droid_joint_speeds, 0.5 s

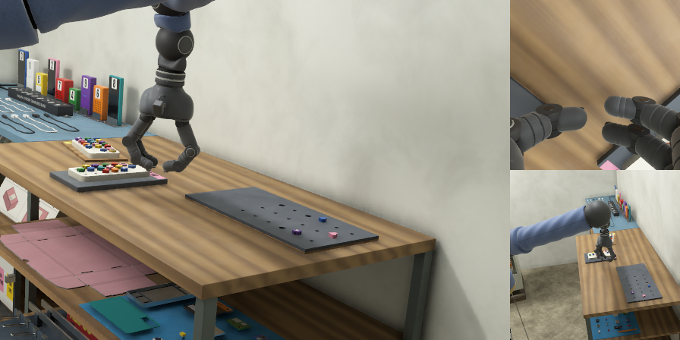R joints -6 110 -3 118 -69 14 53, 535 -620 65, 4 6 -100, 36 93 7, 16, tips 0 -20 159, 15 19 160, -15 18 160. Torso joints 612. Base. Camera -1002 -502 429, 95 -20 -22, -18 -98 9

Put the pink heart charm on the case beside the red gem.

[0.50, 0.28, -0.87, -0.05, 0.35, 0.13, -0.59, 0.89, 0.000, 0.000, 0.000, 0.000, 0.000, 0.000, 0.000, 0.000, 0.000, 0.000, 0.000, 0.000, 0.000]
